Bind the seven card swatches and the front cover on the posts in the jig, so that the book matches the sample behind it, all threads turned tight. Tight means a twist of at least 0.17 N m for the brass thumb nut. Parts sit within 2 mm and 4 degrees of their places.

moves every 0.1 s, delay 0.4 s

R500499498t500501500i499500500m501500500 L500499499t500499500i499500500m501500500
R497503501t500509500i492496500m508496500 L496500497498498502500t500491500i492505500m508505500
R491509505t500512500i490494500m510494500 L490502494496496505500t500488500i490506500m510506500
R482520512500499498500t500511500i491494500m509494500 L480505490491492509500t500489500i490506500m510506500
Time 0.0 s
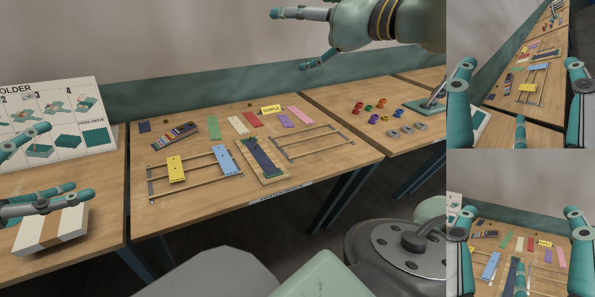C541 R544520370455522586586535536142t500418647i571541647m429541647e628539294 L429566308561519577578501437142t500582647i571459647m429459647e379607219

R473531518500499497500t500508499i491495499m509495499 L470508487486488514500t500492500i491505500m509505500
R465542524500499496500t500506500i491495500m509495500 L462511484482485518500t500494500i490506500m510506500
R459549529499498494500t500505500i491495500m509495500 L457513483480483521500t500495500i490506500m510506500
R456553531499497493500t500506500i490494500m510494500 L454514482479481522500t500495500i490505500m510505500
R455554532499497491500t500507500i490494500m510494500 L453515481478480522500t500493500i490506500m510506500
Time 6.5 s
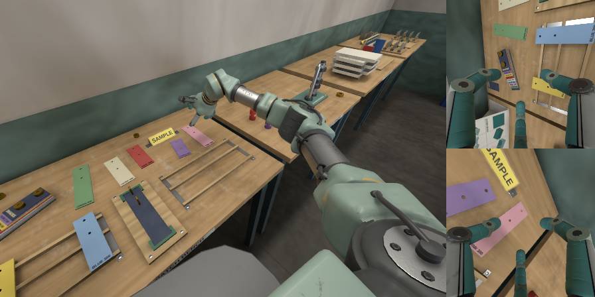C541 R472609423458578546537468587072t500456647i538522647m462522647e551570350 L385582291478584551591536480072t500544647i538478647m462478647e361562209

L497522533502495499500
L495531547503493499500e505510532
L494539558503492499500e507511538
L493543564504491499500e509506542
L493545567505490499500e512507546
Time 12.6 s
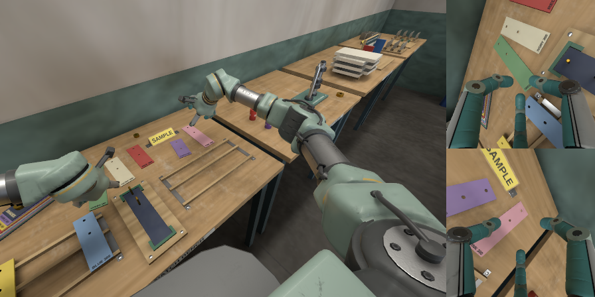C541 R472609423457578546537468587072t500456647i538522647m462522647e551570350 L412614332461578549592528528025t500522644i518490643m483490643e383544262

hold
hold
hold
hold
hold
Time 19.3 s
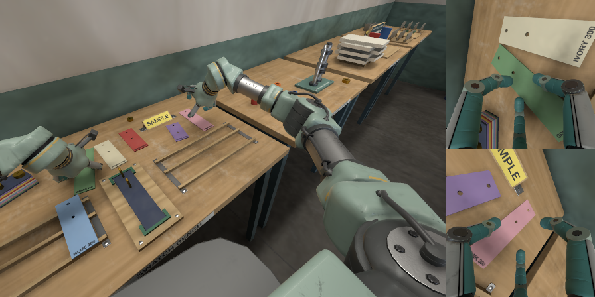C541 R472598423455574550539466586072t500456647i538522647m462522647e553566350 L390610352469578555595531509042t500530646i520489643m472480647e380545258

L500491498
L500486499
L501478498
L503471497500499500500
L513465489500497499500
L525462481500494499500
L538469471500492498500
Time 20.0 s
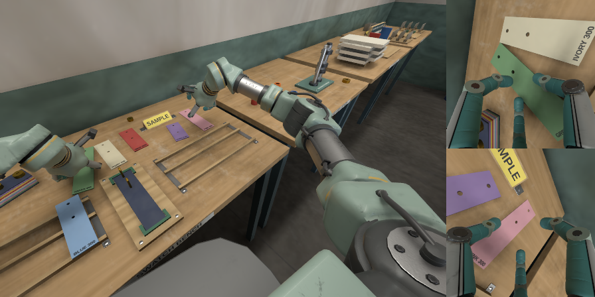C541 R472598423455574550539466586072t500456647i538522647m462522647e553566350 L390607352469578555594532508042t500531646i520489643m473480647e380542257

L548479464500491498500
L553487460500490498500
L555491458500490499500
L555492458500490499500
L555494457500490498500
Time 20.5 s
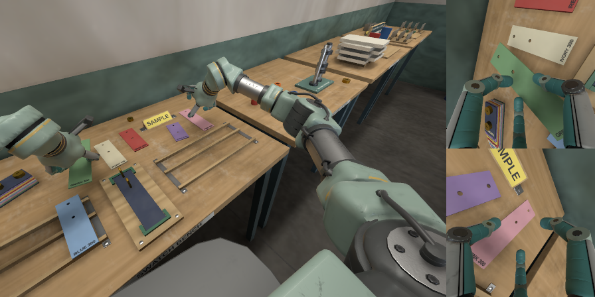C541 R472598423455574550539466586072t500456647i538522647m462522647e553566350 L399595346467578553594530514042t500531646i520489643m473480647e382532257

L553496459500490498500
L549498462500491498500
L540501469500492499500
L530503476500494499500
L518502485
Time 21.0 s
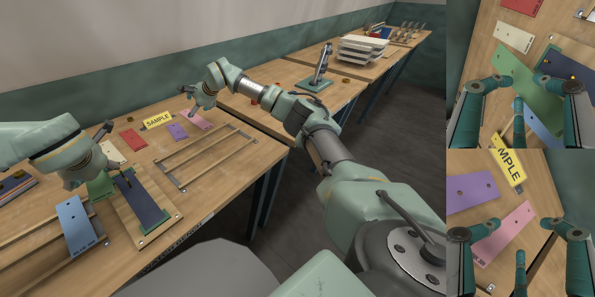C541 R472598423455574550539466586072t500456647i538522647m462522647e553566350 L421592330462579548592528527042t500531646i520489643m473480647e390523262

L508501492
hold
hold
hold
L504499503
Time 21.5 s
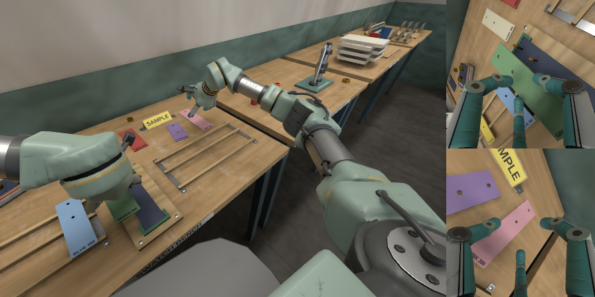C541 R472598423455574550539466586072t500456647i538522647m462522647e553566350 L434593319458579545589527536042t500531646i520489643m473480647e398520268

L509500508
L515501513500500501500
R500500499 L518503516
R500507500 L516504514
R500516502 L512505510500500501500
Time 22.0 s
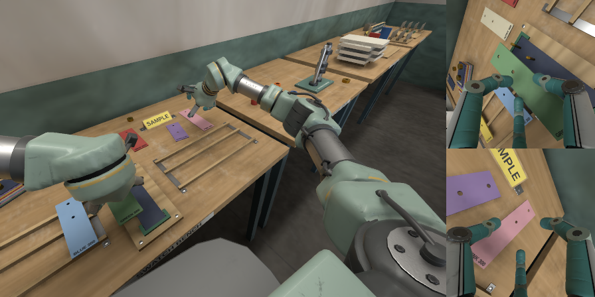C541 R472598423455574550539466586072t500456647i538522647m462522647e553566350 L435593320459579545589527536042t500531646i520489643m473480647e399521269

R500523502 L507504505
R500526500 L503503502
R500521499 L501502500
R501515499t500504500i496498500m504498500 L500502499
R501508499t500512500i489494500m511494500 L500502498
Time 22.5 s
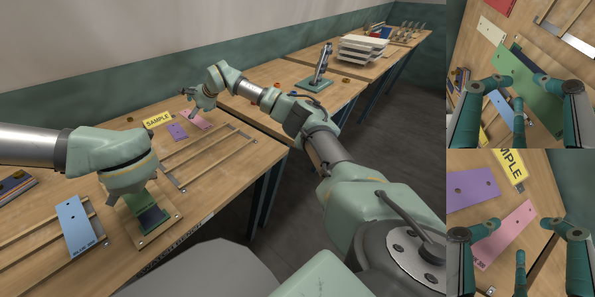C541 R472603424455574550539466586072t500456647i538522647m462522647e552568350 L441595325457579544589528536042t500531646i520489643m473480647e406522275

R501504498t500512500i489494500m511494500 L500502498
Rt500512500i490494500m510494500 L500503498
R501499497t500503499i495497498m505497498 L499503499
R501500497t500505498i493496497m508494497 L499504499
R501501497t500506498i492495497m510492496 L499505499
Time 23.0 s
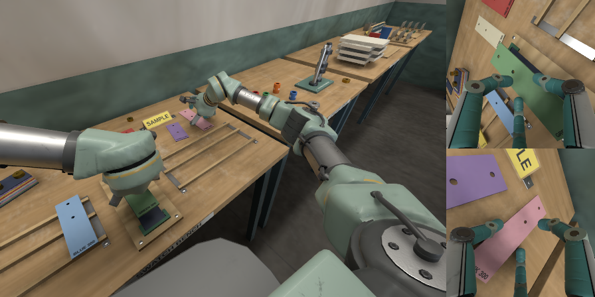C541 R472609424455574550539466586054t500465647i530518647m470518647e553572349 L441596326457579544589528536042t500531646i520489643m473480647e406523275

Ri494496498 L500508499e499512504
R501501497500500500500t500506498i497498499 L500511499
L500513499
L499514499
R501501498500500500500 L500514499
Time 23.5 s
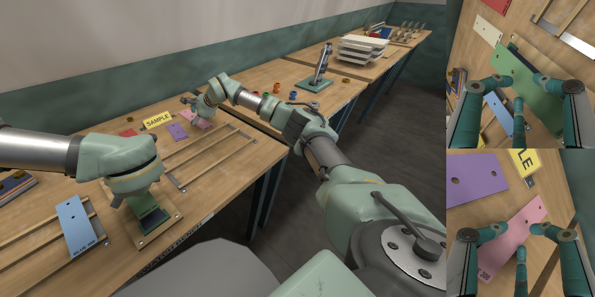C541 R473609424455574550539466586042t500469646i520511644m472519647e553572349 L441599326457579544589528536042t500531646i520489643m474480647e406525276

R501500498 L500514499t500494498m507508497
R500497498 L500510499t500498499i504498501m503506498
R500494498 L500506499t500505500i510494502m497502499
R500490498 L500502498t500509500i515491503m492499500
R500485498 Lt500510501m490498501
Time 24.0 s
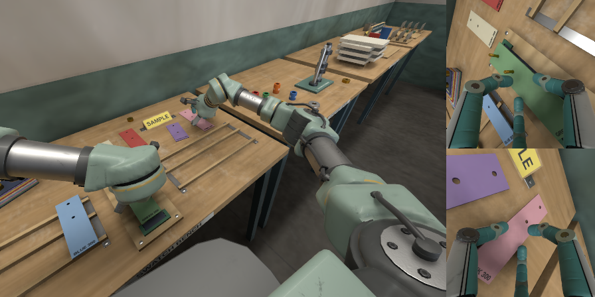C541 R473610424455574550540467585041t500469646i519511644m473519647e554573349 L441605326457579544589528536042t500531646i520489643m474480647e406530278

R500477498 L501500497t500509501m490498501
R499469494 L501498497i505497501
R495464481 L501496497t500501500m499500500
R490464465499501500500 L501494497t500499500i504497501
R485472448 L499487496t500498500i504497500
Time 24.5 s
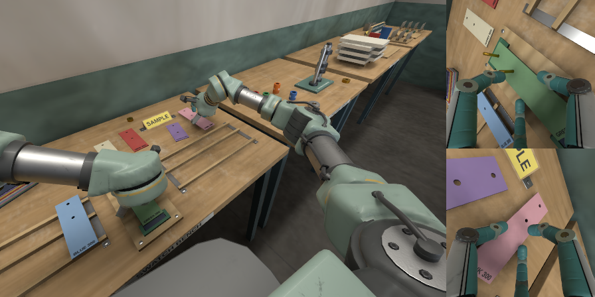C541 R473606423455574550539466586041t500468646i519511644m474519647e554570350 L441606326457579544589528536063t500541647i532482646m465480647e406531278

R482482437 L494479493t500502500i506496500m498499500
R481489431499501500500e505501499 L480475484499500500500t500502500i503498500
R481493429 L464474474498501499500i501500500
R480495428 L451475466i499501500
R480495428499500500500 L443476461498502499500
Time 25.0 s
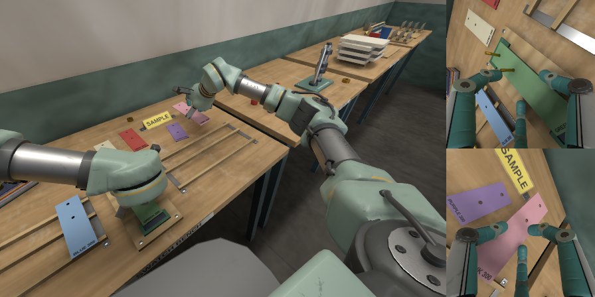C541 R469595410455575549540467586041t500468646i519511644m474519647e557564350 L441603325457579544589528536069t500542647i538478647m463479647e406528277

R480494428498500500500 L441477458497502499500
R481494429498501501500 L441478457497502499500
R481494429e475483504 L441478457497502499500
R480494429e469476504 L441480458497501498500
R480496428499501500500 L441484458497501498500
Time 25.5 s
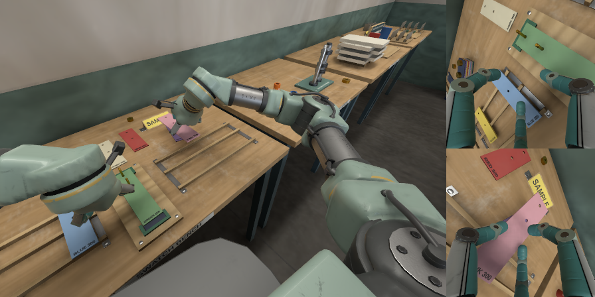C541 R461593381456575549541468586041t500468646i519511644m474519647e556564350 L423594312459581543590528533072t500544647i538478647m462479647e388521259

R481497429 L444489460497501499500
R482500431498500500500e454458497 L454495467498502499500
R484502436498500500500e452453493 L466500475
R488504448e460459493 L480501485
R492505461e466475492
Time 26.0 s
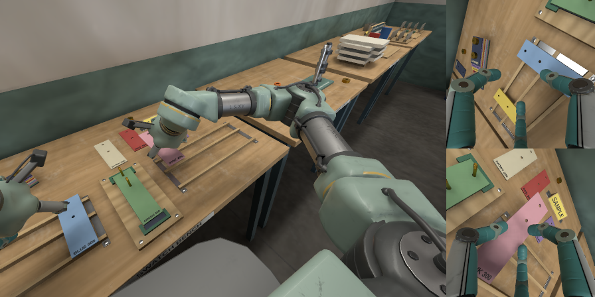C541 R453591353456575549542470585041t500468646i519511644m474519647e543555352 L399586296462583541591527530072t500544647i538478647m462479647e371520227

R496503478
L501499500
hold
R501499498
hold
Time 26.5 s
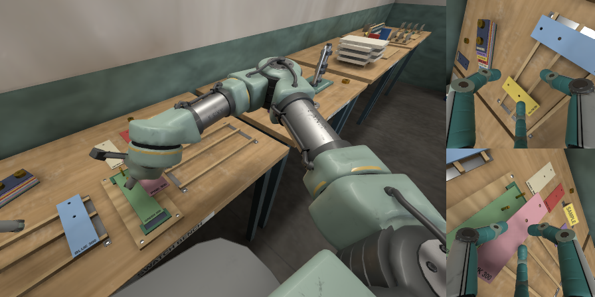C541 R448593334456576548542471586041t500468646i519511644m474519647e530543350 L390587290463584540592527528072t500544647i538478647m462479647e367523215

hold
hold
hold
R502499500 L502498500
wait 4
R494499493500501501500e488494496
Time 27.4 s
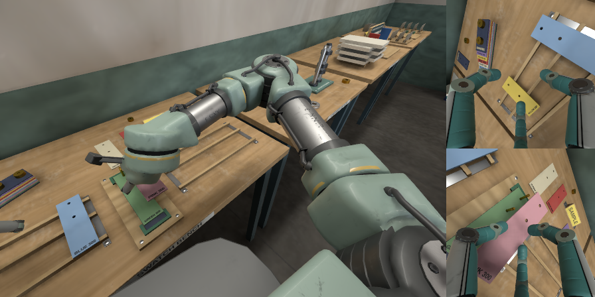C541 R448593333456576547542471586041t500468646i519511644m474519647e527541350 L390587290463584540592527529072t500544647i538478647m462479647e367523215

R487500487501501501500e477489493
R483502483e472484491
R485504484501500501500e474485490
R490504489e483490493
R496503494
R500503498 L502499500
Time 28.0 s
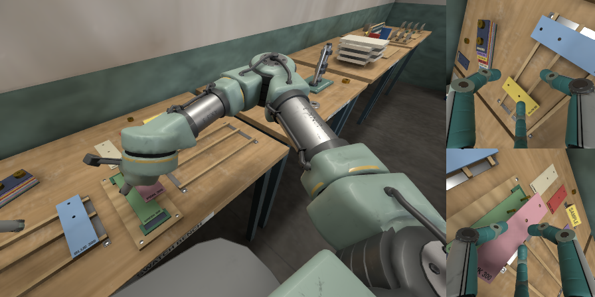C541 R445594330455576548543471586041t500468646i519511644m474519647e522538348 L390587290463584540592527529072t500544647i538478647m462479647e367523215

hold
R501502500
R501503499
R501503499
R501503499
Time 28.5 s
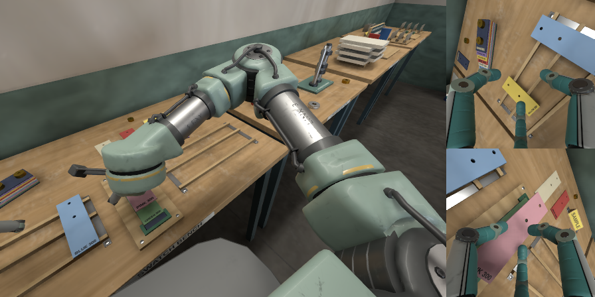C541 R442595327455575548543471585041t500468646i519511644m474519647e518536346 L391587290463584540592527529072t500544647i538478647m462479647e367523215

R502504500
R501505500
R501507500
R501509499e497502499
R501511499e497499499
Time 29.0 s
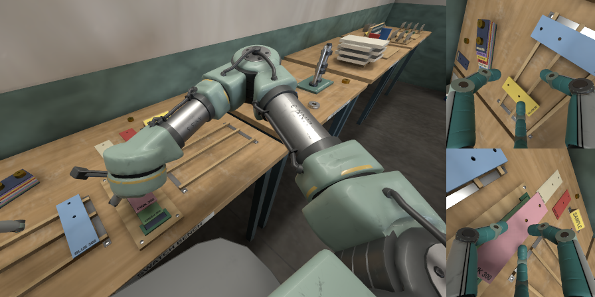C541 R442597327455575548543471585041t500468646i519511644m474519647e517537346 L391587290463584540592527529072t500544647i538478647m462479647e367523215

R501512499e495500498
R501512499
R501512500m507492496
R501509500t500503499i504502501m503494498
R502506500t500496500i511506502m496499499
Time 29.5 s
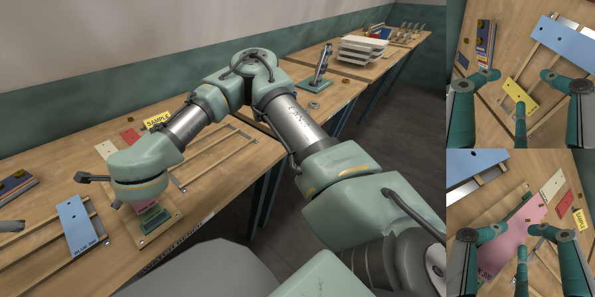C541 R442601327455575548543471585041t500468646i519511644m474519647e516537346 L391587290463584540592527529072t500544647i538478647m462479647e367523215

Rt500492501i516509503m490502501
R502500499t500492500m490503500
R503498499t500493501
R503498498t500496500m497501500
R503496498t500499500
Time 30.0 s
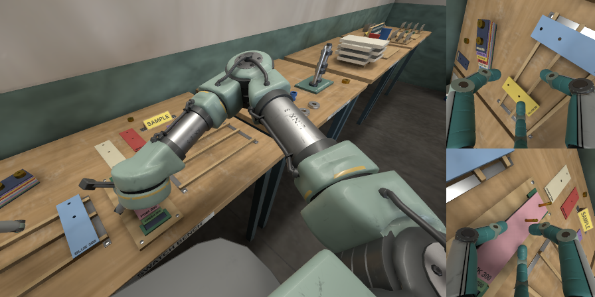C541 R442605327455575548543471585047t500466646i525514645m473518646e515539346 L391588290463584540592527529072t500544647i538478647m462479647e367523215

R503494498
R503487500t500501500
R504481505t500498500i503502500m497501500
R508478519
R514479535500499499500m498501500 L502499501
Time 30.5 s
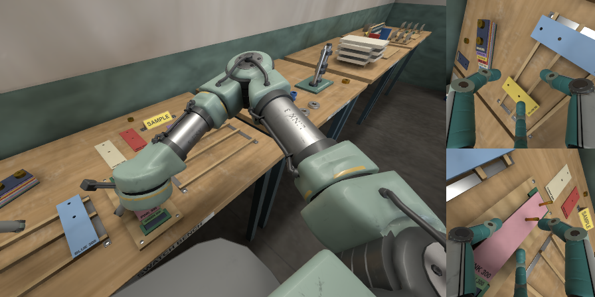C541 R442605327455575548543471585066t500458647i535520647m465521646e515539346 L391588290463584540592527529072t500544647i538478647m462479647e367523215

R520481550500498499500 L507501506
R523483559500498498500 L514504514
R525484562500497499500 L523509524
R525485563500497498500 L530514533
R525485564 L535517538
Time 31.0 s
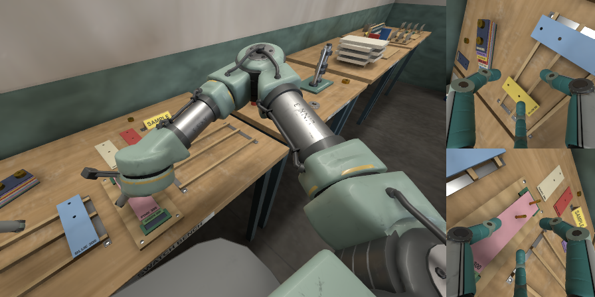C541 R445598334455575548542471586071t500456647i537522647m462522646e527535348 L391588290463584540592527529072t500544647i538478647m462479647e367523216

R525484564501498499500 L537517539
R525485564501498499500 L532514533500500500500
R525487563501497499500 L524509525
R524491561500497498500 L514505514
R522495557
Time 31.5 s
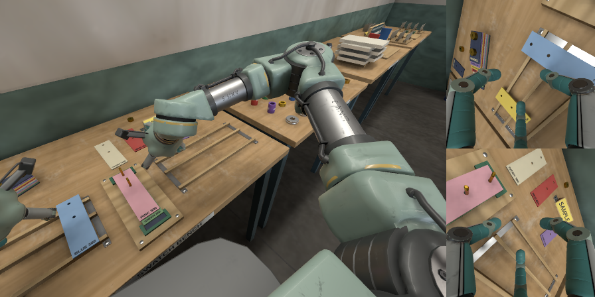C541 R454593358455577546538470587071t500456647i538522647m462522646e549536350 L400593301463584540592527529072t500544647i538478647m462479647e372524236

R518499546500498499500
R513501533
R508501519
R504501509
hold
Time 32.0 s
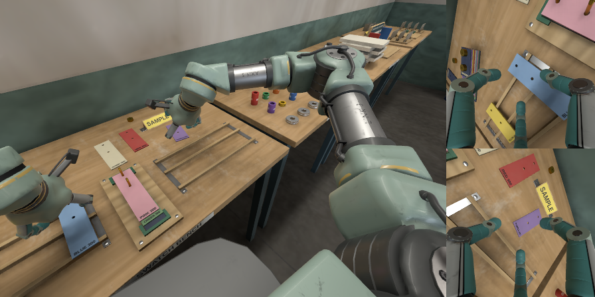C541 R463589383455578545535469589071t500456647i538522647m462522646e560538349 L408596309463584540592527529072t500544647i538478647m462479647e377525245

hold
hold
hold
hold
R499498498
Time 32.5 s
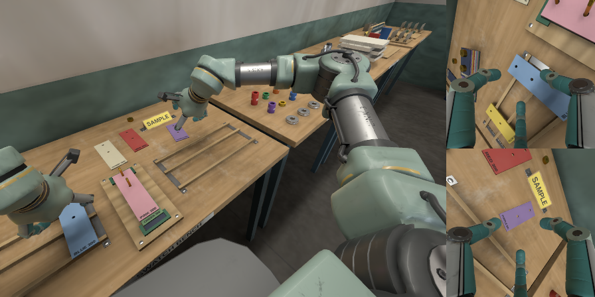C541 R466590390455578544534469589071t500456647i538522647m462522646e561539349 L408596309463584540592527529072t500544647i538478647m462479647e377525245

R499498497 L499499498
hold
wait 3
L500508500
L500517500
L500525500499500500500
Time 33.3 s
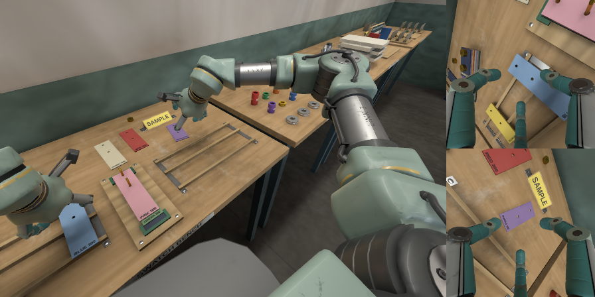C541 R466590390455578544534469589071t500456647i538522647m462522646e561539349 L408596309463584540592527529072t500544647i538478647m462479647e376525245

L500527500
L500522499
L500516499t500496500i496502500m504502500
L501508498t500488500i490506500m511506500
Lt500488500i489506500
L501502497t500489500i489506500m510506500
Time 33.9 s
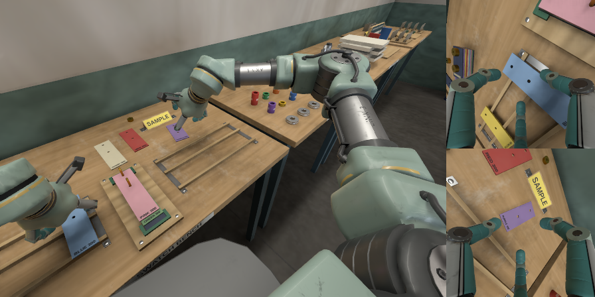C541 R466590390455578544534469589071t500456647i538522647m462522646e561539349 L407604310463584539592527528072t500544647i538478647m462479647e376530248

Lt500497499i495503499m505503499
L501501498t500494498i493504497m508506497
L501502498t500493498i493504497m510507496
L501502497t500493498
L501502497
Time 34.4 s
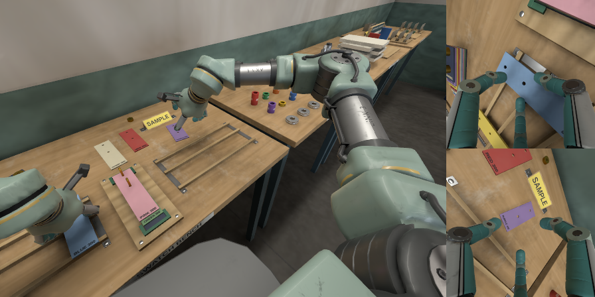C541 R466590390455578544534469589071t500456647i538522647m462522646e561539349 L408607309463584539592527528048t500532647i527484647m471482647e376532249

hold
hold
hold
hold
L500498497
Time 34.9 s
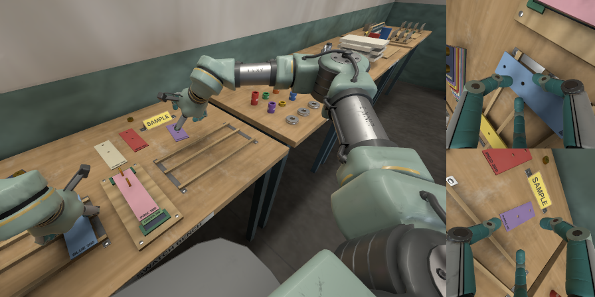C541 R466590390455578544534469589071t500456647i538522647m462522646e561539349 L408607309463584539592527529041t500530646i519489644m473480647e376532249

L500494497
L500491498
L500486500
L502478501
L506471503500499500500
L518468514501498499500
L532471526501497498500
L543478536501497497500
